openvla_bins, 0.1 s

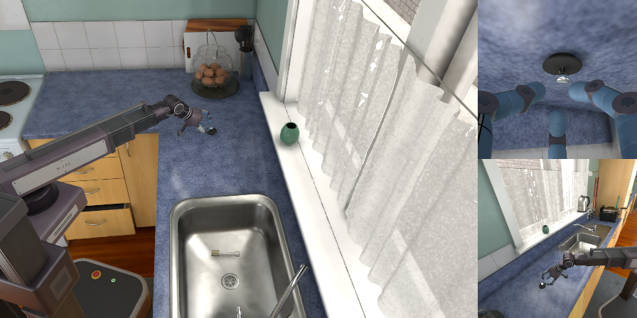R -151 -156 1732, 45 25 86, -31 -86 41, 27, tips 0 -22 146, 18 11 147, -18 11 146. Camera 2045, 4 -73 -68

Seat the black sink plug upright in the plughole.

128 128 128 128 128 128 48 128 128 128 128 128 128 128 128 128
